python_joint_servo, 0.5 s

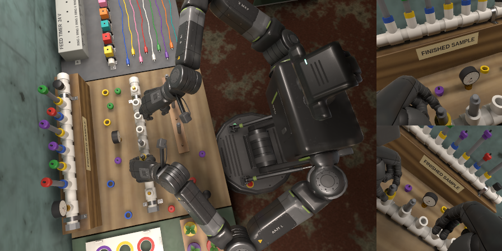R joints 129 36 -104 113 76 -75 80, 515 -100 163, 0 0 -100, 100 0 0, 31, tips 14 24 124, 24 70 125, 6 70 125, -10 40 66, -22 39 59. L joints 76 29 -57 99 50 -73 69, 595 28 87, 0 -47 -88, -100 0 0, 12, tips 15 -28 124, 15 -66 125, 6 -44 66, -10 -41 59, -21 -40 54. Torso joints 180. Base. Camera 464 193 991, -6 -27 -96, -98 19 0
right.servo_j([2.247, 0.625, -1.818, 1.974, 1.328, -1.313, 1.392])
right.gripper.move(0.031)
right.move_thumb(0.014, 0.024, 0.124)
right.move_index(0.024, 0.070, 0.125)
right.move_middle(0.006, 0.070, 0.125)
right.move_ring(-0.010, 0.040, 0.066)
right.move_little(-0.022, 0.039, 0.059)
left.servo_j([1.322, 0.504, -0.987, 1.731, 0.879, -1.269, 1.196])
left.gripper.move(0.012)
left.move_thumb(0.015, -0.028, 0.124)
left.move_index(0.015, -0.066, 0.125)
left.move_middle(0.006, -0.044, 0.066)
left.move_ring(-0.010, -0.041, 0.059)
left.move_little(-0.021, -0.040, 0.054)
torso.move(0.180)
base.move(0.000, 0.000, 0.000)

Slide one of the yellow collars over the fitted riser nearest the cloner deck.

right.move_little(-0.021, 0.039, 0.059)
left.servo_j([1.309, 0.506, -0.990, 1.733, 0.869, -1.259, 1.196])
left.gripper.move(0.014)
left.move_thumb(0.015, -0.026, 0.124)
left.move_index(0.015, -0.068, 0.125)
left.move_ring(-0.010, -0.041, 0.060)
left.move_little(-0.020, -0.040, 0.055)
